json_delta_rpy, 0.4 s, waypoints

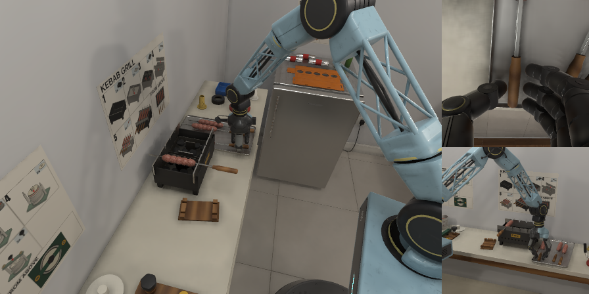R 654 -352 883, -4 -12 -99, 35 -93 10, 24, tips 0 -25 176, 30 23 178, 0 22 178, -30 23 178. Base. Camera 350 505 1658, 31 -68 -66, -89 -45 4

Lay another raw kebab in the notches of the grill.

{"arm": {"position": {"x": -0.1, "y": 0.0, "z": -5.9}, "thumb": {"thumb_x": 0.0, "thumb_y": -0.1, "thumb_z": 0.0}, "index": {"index_x": 0.0, "index_y": 0.1, "index_z": -0.1}, "middle": {"middle_x": 0.0, "middle_y": 0.1, "middle_z": -0.1}, "ring": {"ring_x": 0.0, "ring_y": -0.4, "ring_z": 0.2}}, "base": {"forward": -0.2, "left": 0.0, "turn_left": 0.0}}
